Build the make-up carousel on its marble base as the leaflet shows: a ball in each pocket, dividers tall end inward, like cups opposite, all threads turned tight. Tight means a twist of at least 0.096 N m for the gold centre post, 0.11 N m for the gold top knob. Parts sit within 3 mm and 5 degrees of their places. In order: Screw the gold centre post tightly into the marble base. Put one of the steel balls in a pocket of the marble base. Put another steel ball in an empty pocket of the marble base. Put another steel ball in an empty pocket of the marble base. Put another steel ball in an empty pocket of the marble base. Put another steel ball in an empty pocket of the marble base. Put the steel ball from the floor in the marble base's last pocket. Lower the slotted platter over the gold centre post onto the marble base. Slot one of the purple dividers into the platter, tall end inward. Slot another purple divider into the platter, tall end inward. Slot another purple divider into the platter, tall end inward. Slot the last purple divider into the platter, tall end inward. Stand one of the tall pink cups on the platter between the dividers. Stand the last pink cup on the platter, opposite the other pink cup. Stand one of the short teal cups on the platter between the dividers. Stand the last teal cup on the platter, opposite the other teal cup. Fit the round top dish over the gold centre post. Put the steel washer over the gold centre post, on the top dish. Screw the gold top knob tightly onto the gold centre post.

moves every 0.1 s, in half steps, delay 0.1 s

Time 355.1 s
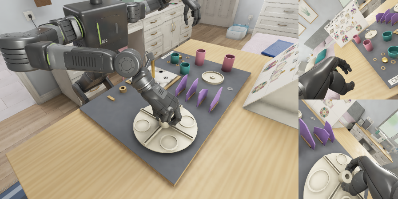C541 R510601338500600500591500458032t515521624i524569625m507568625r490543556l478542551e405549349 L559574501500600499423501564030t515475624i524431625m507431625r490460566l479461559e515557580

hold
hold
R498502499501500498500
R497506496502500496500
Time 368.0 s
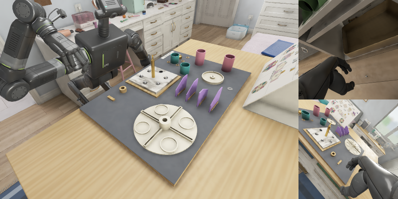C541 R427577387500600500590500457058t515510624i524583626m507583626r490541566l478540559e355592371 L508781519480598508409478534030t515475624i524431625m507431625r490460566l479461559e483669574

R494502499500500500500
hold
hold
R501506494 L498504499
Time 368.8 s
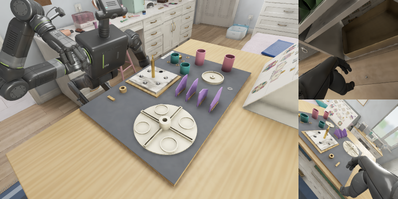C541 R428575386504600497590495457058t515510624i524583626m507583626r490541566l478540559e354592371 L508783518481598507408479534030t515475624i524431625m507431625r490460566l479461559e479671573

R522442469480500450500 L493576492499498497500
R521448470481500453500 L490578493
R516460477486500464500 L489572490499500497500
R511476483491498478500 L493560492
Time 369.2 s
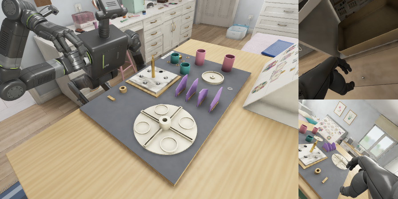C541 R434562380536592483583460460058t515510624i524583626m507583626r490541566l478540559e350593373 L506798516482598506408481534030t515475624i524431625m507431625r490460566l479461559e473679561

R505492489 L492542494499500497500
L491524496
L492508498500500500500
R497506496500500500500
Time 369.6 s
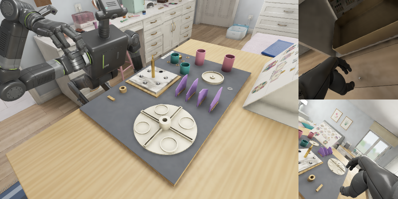C541 R436559379542589481580454462058t515510624i524583626m507583626r490541566l478540559e349594374 L505806515483598506408482534030t515475624i524431625m507431625r490460566l479461559e469684547

L500494500
hold
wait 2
R496506496
R495508497 L499494502
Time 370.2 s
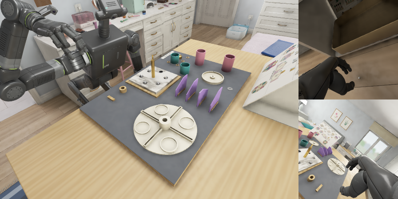C541 R436559379542588480580453462058t515510624i524583626m507583626r490541566l478540559e349594374 L505807515482598506408481534030t515475624i524431625m507431625r490460566l479461559e469684546

hold
hold
hold
R497508496
R499518493e563484473 L496504503e498510495
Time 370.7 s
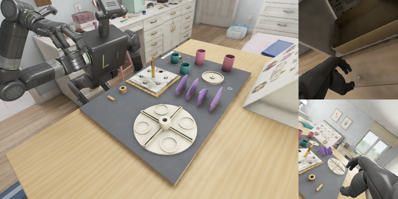C541 R435559379542588480580453462058t515510624i524583626m507583626r490541566l478540559e348594374 L505807516482598506408481534030t515475624i524431625m507431625r490460566l479461559e469684546

R503536490504498502500e582508460 L493522505502500501500e487530494
R506558487e601532450 L489544508504500502500e479552492
R506570487e606546448 L493558505e480564481
R503570490502500501500e605544450 L498560504502500501500e488566479
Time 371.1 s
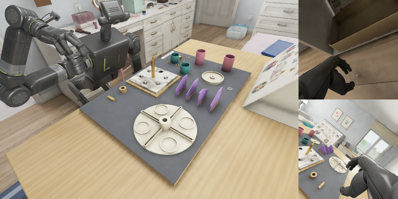C541 R436564378541589481580455462058t515510624i524583626m507583626r490541566l478540559e352600371 L503812517481598507408480534030t515475624i524431625m507431625r490460566l479461559e465689545

R496560496e606536452 L500552500e490562488
R494550499e610526454 L504540497e493558510
R491540500501498498500e613516456 L504534496499500497500e493554519
R490528502e615502461 L508522493497500496500e493550528
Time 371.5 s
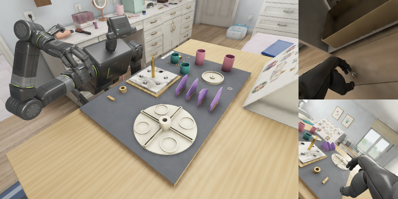C541 R437576378541589481580455461058t515510624i524583626m507583626r490541566l478540559e362614365 L503824517480598508408479534030t515475624i524431625m507431625r490460566l479461559e461701544

R487512503499498497500e596480474 L510508489e495530515
R490502502 L506498492
hold
hold
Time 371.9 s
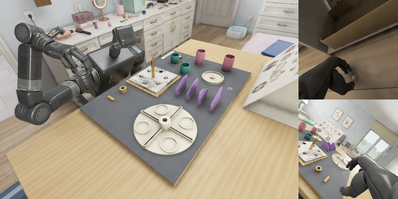C541 R435577379543588480580453462058t515510624i524583626m507583626r490541566l478540559e371618361 L505825516482598506408481534030t515475624i524431625m507431625r490460566l479461559e457707548

R500512491
hold
L499504497499500497500
L497506496497500492500
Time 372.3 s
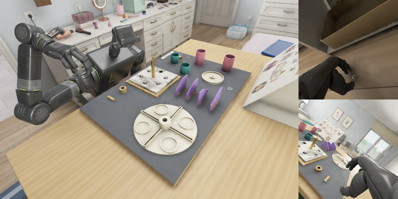C541 R435578379542588480580453462058t515510624i524583626m507583626r490541566l478540559e371618361 L505826516482598506408481534030t515475624i524431625m507431625r490460566l479461559e457707547

L496510498495500491500
L494512499497502492500
L494514499497502492500
L491514496
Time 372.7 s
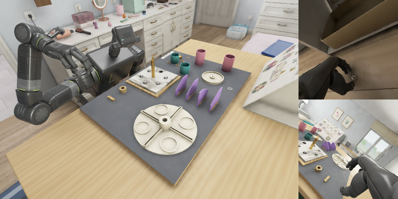C541 R435578379542588480580453462058t515510624i524583626m507583626r490541566l478540559e371618361 L505827516487599505407486535030t515475624i524431625m507431625r490460566l479461559e454708542

L495514497
L499512497
L497512501
L499510497
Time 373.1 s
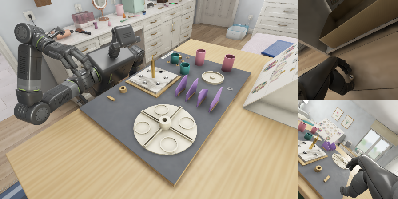C541 R435578379542589480580453462058t515510624i524583626m507583626r490541566l478540559e371618361 L504830516489599504407488535030t515475624i524431625m507431625r490460566l479461559e454709535

L498510499
L497508496
L498506499
L498506499
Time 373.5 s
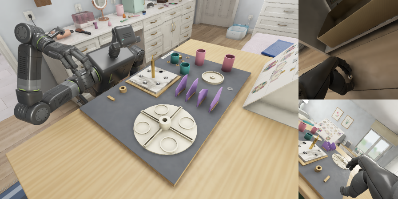C541 R435578379542588480580453462058t515510624i524583626m507583626r490541566l478540559e371618361 L504832515489599504407488535030t515475624i524431625m507431625r490460566l479461559e455710532

L500506500
R496504498500500500500 L499498502
L497498501
R496504498 Li499499500
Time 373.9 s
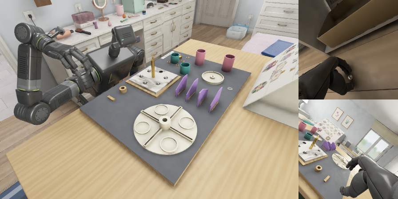C541 R435578379542589480580453462058t515510624i524583626m507583626r490541566l478540559e371618361 L505832515489599504407488535029t515475624i524432625m507431625r490460566l479461559e456710531

L499500497
hold
hold
L497500496499500497500t500498500i501502500m500503500
L497502496500500496500t500495500i501504500m500505500
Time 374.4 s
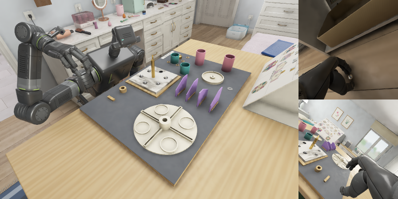C541 R435577379542588479580453462058t515510624i524583626m507583626r490541566l478540559e371617361 L504832516489599504407488535029t515475624i523431625m507431625r490460566l479461559e456710531

Lm500505500
L497502496499500497500t500496500i500504500m500505500
Lt500496500i500504500m500505500
Li500504500m500505500
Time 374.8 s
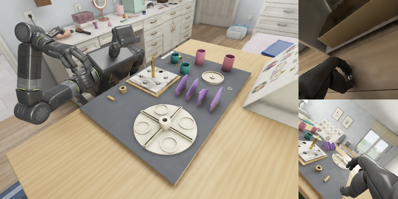C541 R435577379542588480580453462058t515510624i524583626m507583626r490541566l478540559e371617361 L505832515491600503407491535019t515470624i524435625m507437625r490460566l479461559e456710529

Lt500496500i500505500m500505500
Lt500496500i500505500m500505500
Lt500498500i500506500m500503500
Lt500501500i500506500m500500499
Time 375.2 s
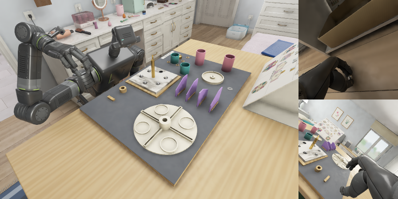C541 R435577379542588480580453462058t515510624i524583626m507583626r490541566l478540559e371617361 L505832515491600503407491535013t515468625i524438626m507441626r490460566l479461559e456710528

Li499506500
L497500501i499506500
L497496501t500498500
L498488504t500494498i499503498m500503499
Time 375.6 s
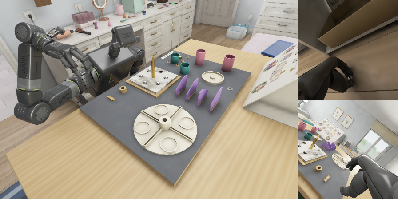C541 R435577379542588480580453462058t515510624i524583626m507583626r490541566l478540559e371617361 L505832515491600503407491535011t515469625i524445626m507441625r490460566l479461559e456710528

L502474501t501489497i499503498m499504499r500500497l500499498
L503460499502500501500t500493498i500500499l501500497
L501450498501500503500i500501500m500502500r500500497e494482589
L502444496502500505500t500499500m500501500r500500497l500500498e507478595
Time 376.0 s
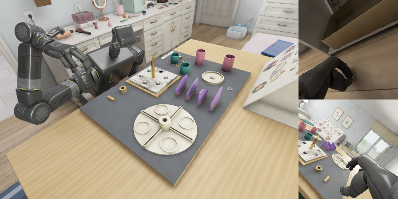C541 R435577379542588480580453462058t515510624i524583626m507583626r490541566l478540559e371617361 L505826516491599504407490535000t516461622i523448624m506445624r490460563l479461557e451709536

L498454495501500507500t499501502i501502501m500502501r500500503l500500503
L496476494m500503501
Lt500499501m500503501l500500503
L499500497t500496500m500503500
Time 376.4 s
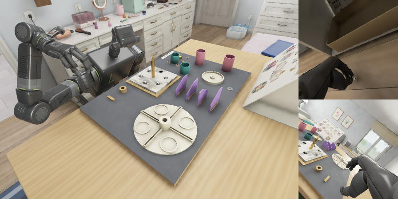C541 R435577379542588479580453462058t515510624i524583626m507583626r490541566l478540559e371617361 L505819516487599505407486534000t515462624i524449626m506446625r490460565l479461559e450705550

Lt500499500m500501500
R495504497500500500500 L499500502t500496499i499502499m500502499
L499504502501500498500t500499499i499500499m500498499
L499510502499500497500t500507500i501491501m500491500
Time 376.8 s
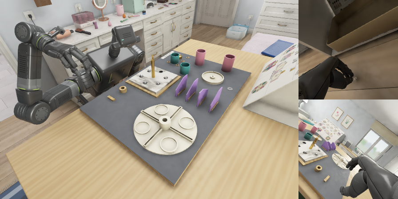C541 R435577380542588479580453462058t515510624i524583626m507583626r490541566l478540559e371617361 L505819516487599505407486534000t515460624i524450625m506449625r490460566l479461559e450705550

L498514499498500495500t500515500i502484500m500486500
R498508495 L499516502496500494500t500516501i500486500m500484501
L499518502497500492500i499488499
L498522504498500490500
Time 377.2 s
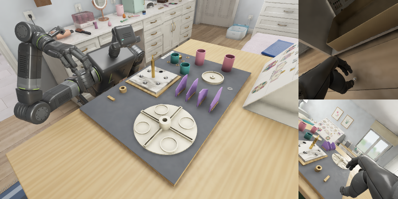C541 R435577380542588479580453462058t515510624i524583626m507583626r490541566l478540559e371617361 L505821516490599504407490534023t515473624i524436625m506434625r490460566l479461559e449706546

L495522502495500491500t500501500
L495518502497500492500
L496514503498500495500
L496512500498500495500
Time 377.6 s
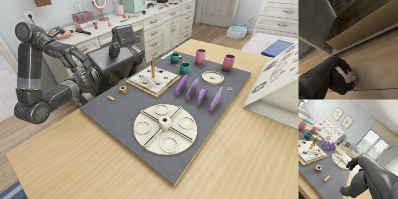C541 R435577380542588479580453462058t515510624i524583626m507583626r490541566l478540559e371617361 L505825517496600502406496534030t515476625i524431625m506431626r490460566l479461559e447708537

L497510501
hold
hold
hold
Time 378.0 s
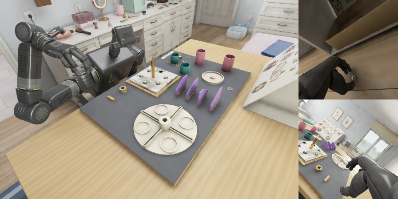C541 R435577380542588479580453462058t515510624i524583626m507583626r490541566l478540559e371617361 L505827517498600501406498535030t515476625i524431625m506431626r490460566l479461559e448709533

hold
hold
hold
L497500496
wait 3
L500512500t500495500i500502501m500504500
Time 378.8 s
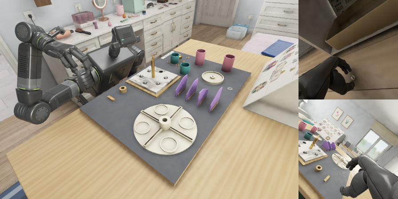C541 R435577380542588479580453462058t515510624i524583626m507583626r490541566l478540559e371617361 L505827517498600501406497535030t515476625i524431625m506431626r490460566l479461559e448709533

L499524497t500494500i500503501m500506500
L500530496t500494500i500504500
L498526495t500495500i500506500m500506500e564512487
L499514497t500495500i500506500m500506500e550508498
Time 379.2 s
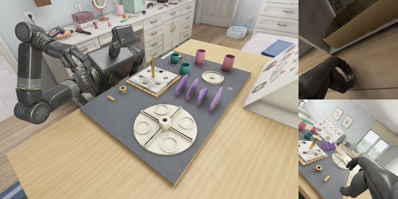C541 R435577380542588479580453462058t515510624i524583626m507583626r490541566l478540559e371617361 L505831517498600501406497535021t515470625i524433626m506436626r490460566l479461559e453710529

Lt500495500i500505500m500506500
Lt500495500i500506500m500506500
Lt500500499i500507499m500501499
Lt500500499i500506499
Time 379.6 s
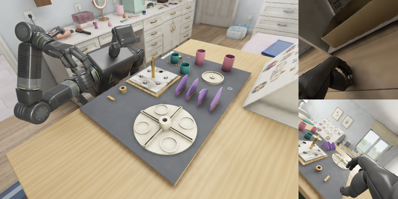C541 R435577380542588479580453462058t515510624i524583626m507583626r490541566l478540559e371617361 L505832517498600501406498535011t515466625i524439626m506441626r490460566l479461559e457711528

Lt500494498i500502499m500503498
Lt501489498i499502499m500505499r500499498l500500499
Lt502485496i499504498m500507498r500500497l501500497
Li498505498
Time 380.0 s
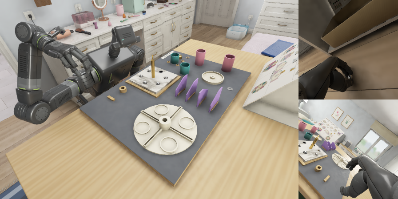C541 R435577380542588479580453462058t515510624i524583626m507583626r490541566l478540559e371617361 L505832517498600501406498535010t515466624i524442626m506442625r490460566l479461559e457711528

Lt501487496i499506498r500500497
Lr500500497l500500497
Lm499507497
Lt501488496r500500497
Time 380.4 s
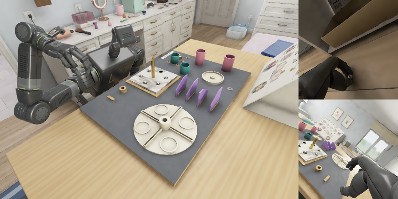C541 R435577380542588479580453462058t515510624i524583626m507583626r490541566l478540559e371617361 L505832517498600501406498535008t515465624i524441625m506442626r490460562l479461556e457711528

L501496498i498506498r500500497l500499498
L501492498
L501480498
L500468500r499499498l500499498
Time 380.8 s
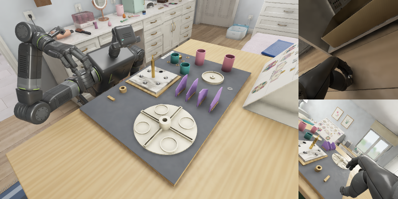C541 R435577380542588479580453462058t515510624i524583626m507583626r490541566l478540559e371617361 L505832517498600501406497535007t515464624i524441625m505443625r491460559l479460553e456710528

L500452500502500501500
L504442497503500504500
L506432496503500508500r500498499l500499499e488476601
L508430497503500513500e509474607
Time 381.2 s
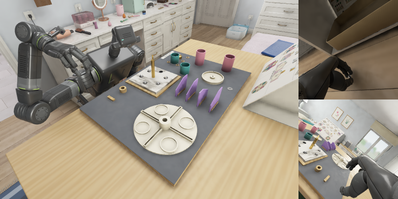C541 R435577380542588479580453462058t515510624i524583626m507583626r490541566l478540559e371617361 L505823517496600502406496534007t515464624i524441625m505443625r490459557l478459551e446707537

L504434496502500514500e525474599
L502440496503502513500e532476583
L504446497504502511500e533480568
L504456497503500508500e531484554
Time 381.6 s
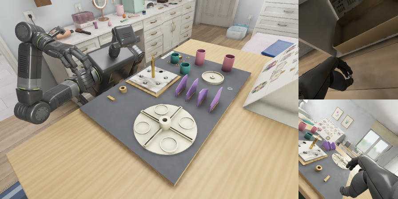C541 R435577380542588479580453462058t515510624i524583626m507583626r490541566l478540559e371617361 L507810517488599505407487534007t515464624i524441625m505443625r490458556l478458551e445702555

L502468496
L501480498501500503500
L501488498
hold
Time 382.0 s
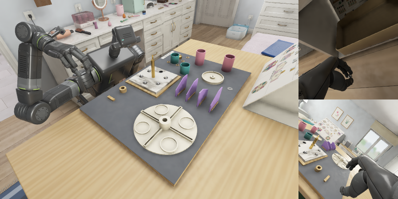C541 R435577380542588479580453462058t515510624i524583626m507583626r490541566l478540559e371617361 L507803517484599506407483534007t515464624i524441625m505443625r490458556l478458551e447699561

hold
hold
R496502496 L501498498
R494492499501500498500e541452498 L502488496498500499500t500489497m500507497r500499500e516490504
R491480500e532440503 L503476495e512480499
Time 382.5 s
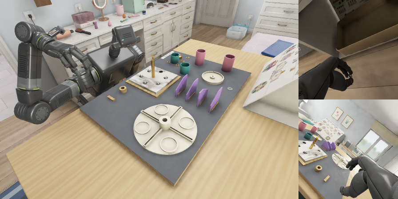C541 R435577380542588479580453462058t515510624i524583626m507583626r490541566l478540559e372617361 L507802517484598506408483534007t515464624i524441625m505443625r490458556l478458551e447699562

R490468502499498497500e523430507 L503464495499500497500e511466496
R492462498e521424508 L500458496e513458497
R496452496e522414509 L502446496498500499500e511450501
R496446496e527408509 L500440496e509448504
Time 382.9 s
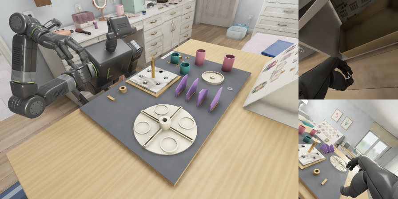C541 R433568381543588478579452463058t515510624i524583626m507583626r490541566l478540559e368610363 L509794516485599506407484534007t515465625i524441625m505443625r490457556l478458551e446693560

R496454494e528414507 L497446496e513450506
R496460494501500498500e526420506 L497452496e516452504
R496464494e523424507 L498458499e518452504
R496460494e527422504 L499454497e518452504
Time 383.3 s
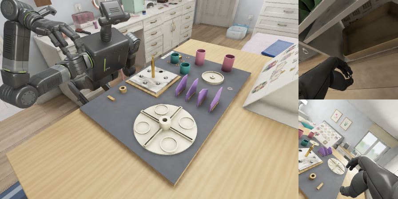C541 R433558381543588478579452463058t515510624i524583626m507583626r490541566l478540559e363600367 L509783516485599505407484534007t515465625i524441625m505443625r490457556l478458551e444683559

R496460494e531420504 L496454498e517452506
R498464495e532424503 L496456498e517452506
R498468495e530426502 L496460498e520454505
R498468495e535426502 L496458498e519454507
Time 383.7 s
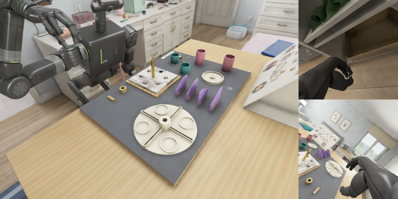C541 R433548381543588478579452463058t515510624i524583626m507583626r490541566l478540559e358590370 L509774516485599505407484534007t515465625i524441625m505443625r490457556l478458551e444674558

R499466493e538426501 L496458498e519454507
R499468493e538428499 L496460498e521454506
R499468493e539428497 L496460498e521454506
R497466492e542428496 L496456498e521452508
